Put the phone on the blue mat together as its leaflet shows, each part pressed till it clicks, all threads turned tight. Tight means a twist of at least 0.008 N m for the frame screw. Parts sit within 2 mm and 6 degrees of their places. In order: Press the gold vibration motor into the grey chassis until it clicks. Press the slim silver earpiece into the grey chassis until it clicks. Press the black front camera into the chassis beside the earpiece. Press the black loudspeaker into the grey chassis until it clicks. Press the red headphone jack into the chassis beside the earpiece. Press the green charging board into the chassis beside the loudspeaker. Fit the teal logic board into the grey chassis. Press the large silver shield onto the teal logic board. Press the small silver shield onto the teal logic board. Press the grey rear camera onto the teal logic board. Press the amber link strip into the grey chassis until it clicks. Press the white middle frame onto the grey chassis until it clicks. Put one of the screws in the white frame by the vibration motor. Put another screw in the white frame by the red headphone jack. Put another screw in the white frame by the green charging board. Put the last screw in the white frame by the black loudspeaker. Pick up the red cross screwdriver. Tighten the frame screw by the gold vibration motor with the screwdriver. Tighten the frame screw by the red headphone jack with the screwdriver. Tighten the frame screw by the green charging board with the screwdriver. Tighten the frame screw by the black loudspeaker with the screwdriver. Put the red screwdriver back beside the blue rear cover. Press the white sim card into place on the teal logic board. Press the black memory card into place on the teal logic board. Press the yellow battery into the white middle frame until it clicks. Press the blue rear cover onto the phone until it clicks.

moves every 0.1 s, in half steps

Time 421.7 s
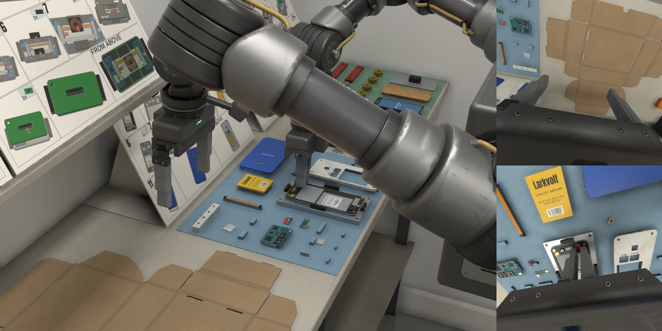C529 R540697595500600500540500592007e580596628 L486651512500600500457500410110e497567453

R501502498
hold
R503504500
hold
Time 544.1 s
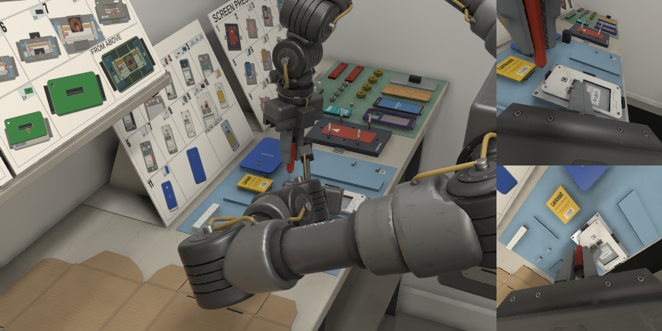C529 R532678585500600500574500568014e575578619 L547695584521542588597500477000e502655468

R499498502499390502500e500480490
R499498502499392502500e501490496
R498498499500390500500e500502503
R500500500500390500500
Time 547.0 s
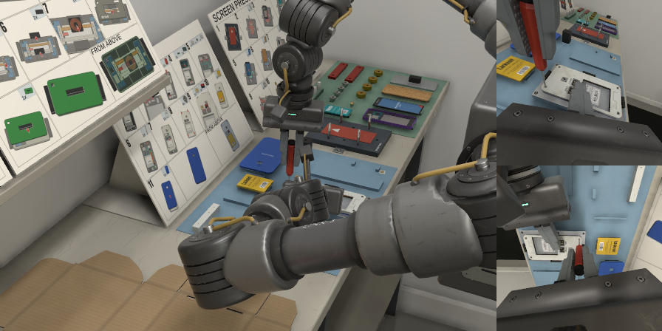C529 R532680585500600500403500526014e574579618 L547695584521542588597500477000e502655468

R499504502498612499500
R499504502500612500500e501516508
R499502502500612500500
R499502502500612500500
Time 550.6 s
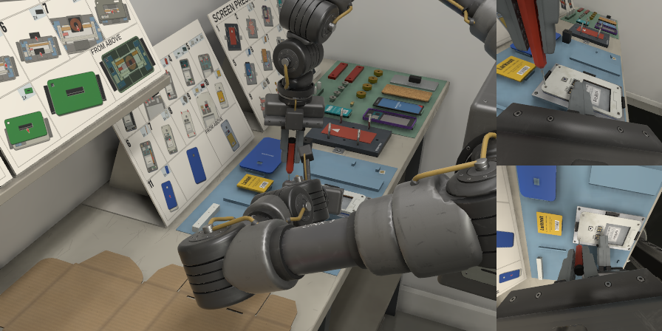C529 R532678585500600500600500506014e575582620 L547695584521542588597500477000e502655468

R499498502500390500500e499484492
R499500502500390500500
R500498500500390500500
R500498500500392500500e499482492
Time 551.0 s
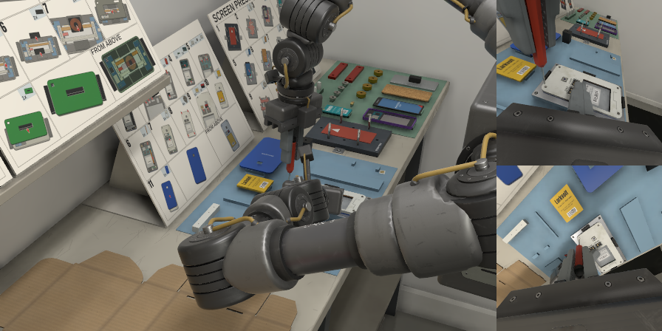C529 R532678585500600500566500575014e575579619 L547695584521542588597500477000e502656468

R500498500500390500500
R499498502500390500500
R497498500500390500500e502500501
R499500502500390500500
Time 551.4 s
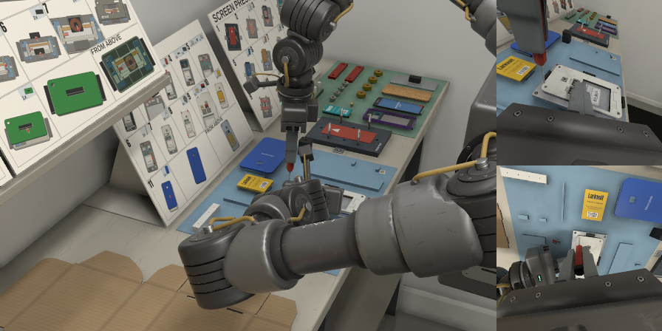C529 R532677585500600500494500600014e575576618 L547695584521542588597500477000e502655468

R500500500500390500500
R500498500500390500500
R500498500500398500500
R499500502500434500500e502502501
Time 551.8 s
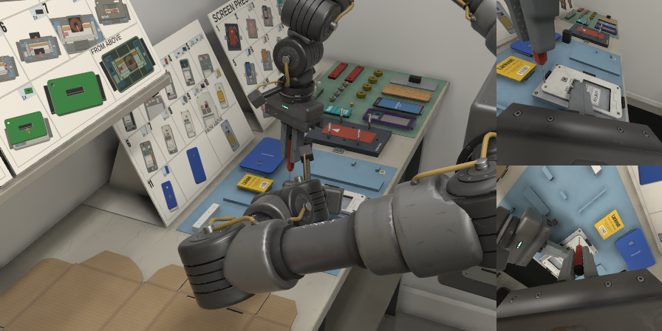C529 R532677585500600500428500570014e575575617 L547695584521542588597500477000e502655468

hold
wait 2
R500500500
hold
hold
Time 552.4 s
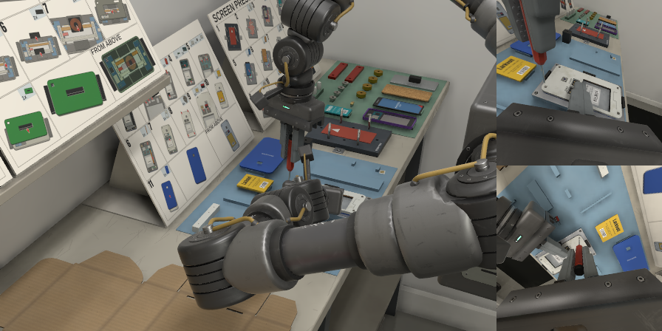C529 R532677585500600500425500566014e575576617 L547695584521542588597500477000e502656468

R499500502498492499500
R499500502498456499500
R499500502500424500500e501508506
R500500500500438500500
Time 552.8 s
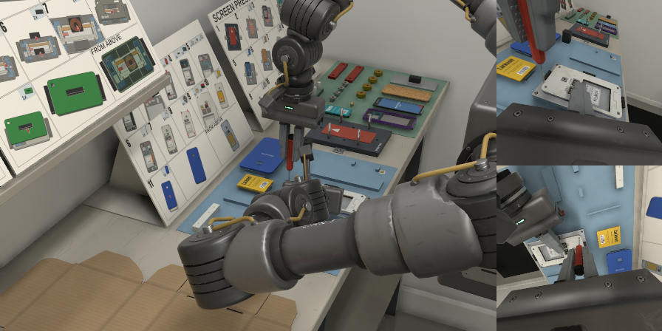C529 R532677585500600500407500537014e575576617 L547695584521542588597500477000e502655468

R502502501500474500500
hold
hold
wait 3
R499502502500498500500
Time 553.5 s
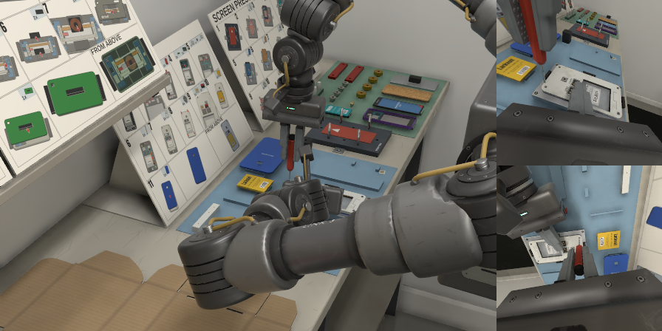C529 R532677585500600500405500532014e575577618 L547695584521542588597500477000e502655468

R497508500500490500500
R498514499500484500500
R500514500500486500500
R499510502
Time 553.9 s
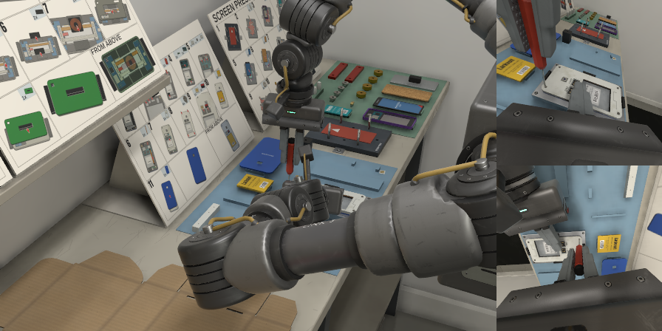C529 R532679585500600500403500524014e574578618 L547695584521542588597500477000e502655468

R499506502
R499504502500508500500
R500504500500546500500
R500502500500586500500
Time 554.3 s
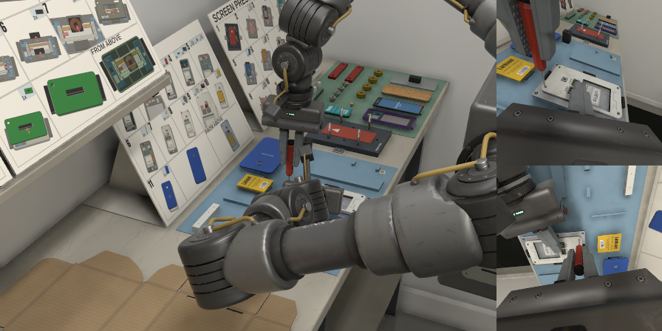C529 R532680585500600500406500535014e574579618 L547695584521542588597500477000e502655468

R499504502500608500500
R500504503498612499500
R500504503498612499500e502512507
R499504502500612500500
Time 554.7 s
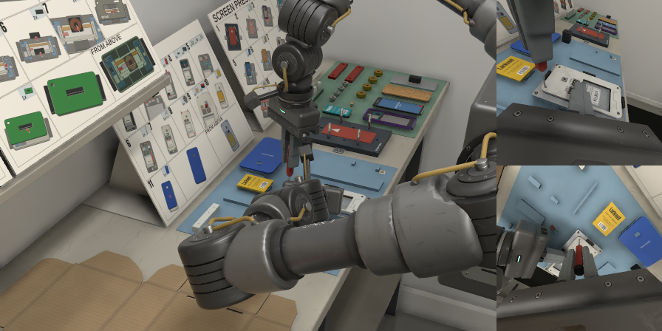C529 R532680585500600500458500591014e575582620 L547695584521542588597500477000e502655468

R499504502500612500500
R499504502500612500500
R499504502498612499500
R499504502500612500500e501512506
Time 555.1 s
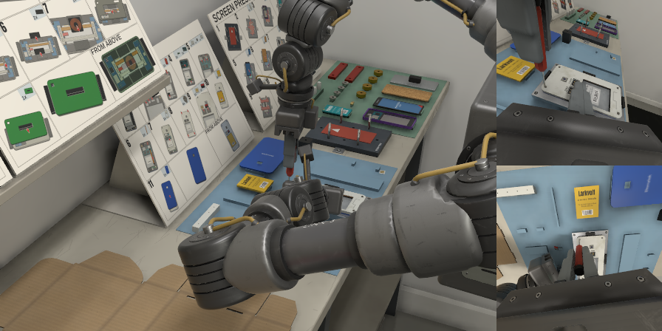C529 R532680585500600500536500593014e575586622 L547695584521542588597500477000e502655468

R499504502500614500500
R499502502500612500500
R499502502498612499500
R499504502498612499500e500506503
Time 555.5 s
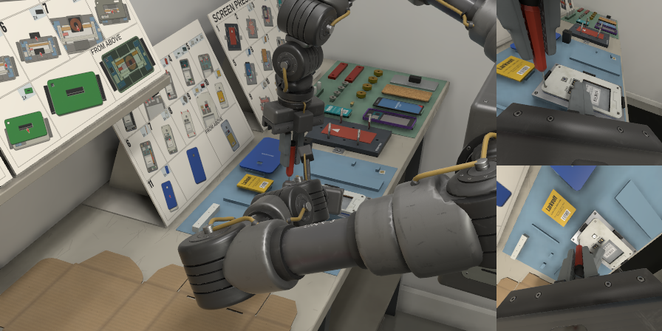C529 R532680585500600500592500539014e575589623 L547695584521542588597500477000e502655468

R500504500500614500500e498490496
R500502500500614500500
R500502500500612500500e500504500
R499504502498612499500
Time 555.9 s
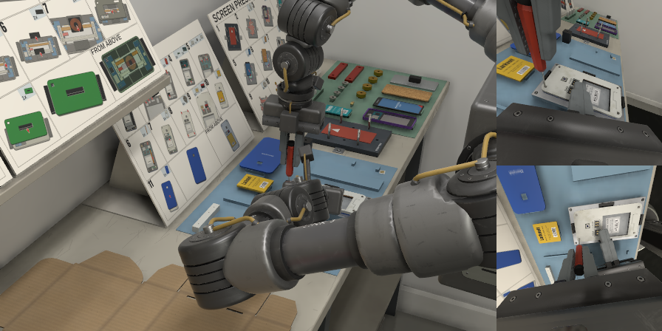C529 R532680585500600500592501460014e575588623 L547695584521542588597500477000e502655468

R499502502500612500500e498494496
R499502502500612500500e498490496
R500502500500612500500
R500502500498612499500
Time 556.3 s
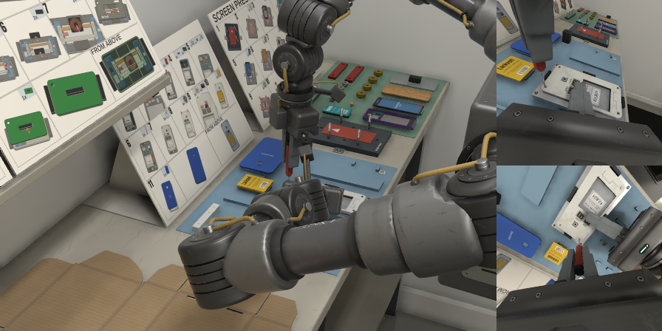C529 R532680585500600501536501407014e575588622 L547695584521542588597500477000e502655468

R499502502498612499500e499510502
R499502502500604500500
R499500502500568500500
R500496500500520500500e501484496
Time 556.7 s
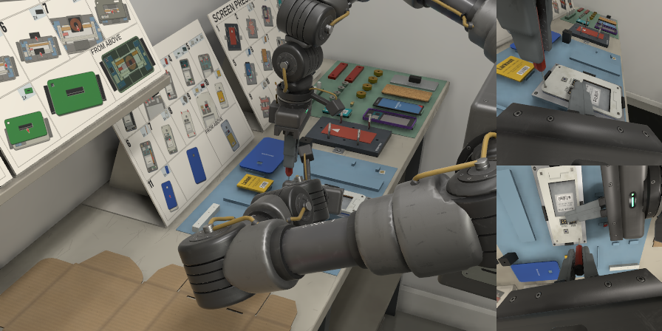C529 R532680585500600500469500405014e575590623 L547695584521542588597500477000e502655468

R499494502500462500500e500468490
R499496502500416500500
R499498502500394500500e501480493
R499500502500390500500
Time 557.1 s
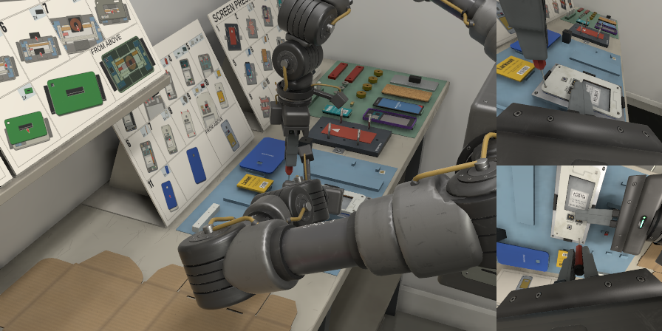C529 R532679585500600500515500401014e575585621 L547695584521542588597500477000e502656468

R499498502500390500500
R500498500500390500500
R500498500500392500500
R499498502500390500500
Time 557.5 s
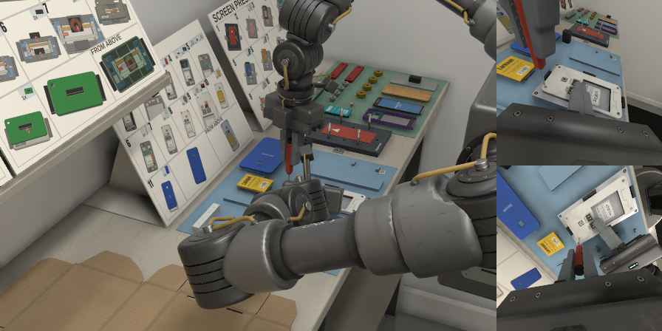C529 R532679585500600500580500440014e575583621 L547695584521542588597500477000e502655468

R499498502500390500500
R499498502500390500500
R500500500500392500500e499482492
R500500500500390500500
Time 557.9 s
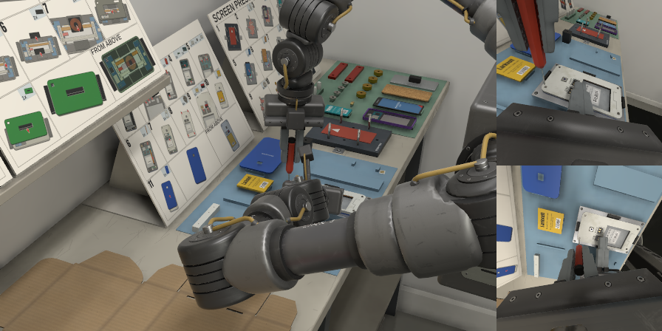C529 R532678586500600500599500514014e575580619 L547695584521542588597500477000e502656468

R497498500500388500500
R499498502500390500500
R499498502499390502500e500480490
R500498500499390502500e501494498
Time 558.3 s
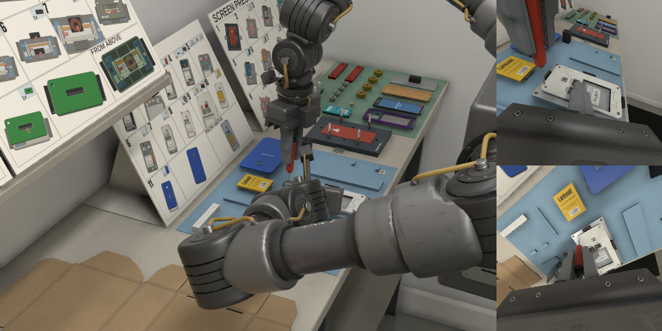C529 R532678585500600500560500580014e575577618 L547695584521542588597500477000e502655468

R500498500500390500500
R500500500500392500500
R499498502500390500500
R499498502500390500500e502502501
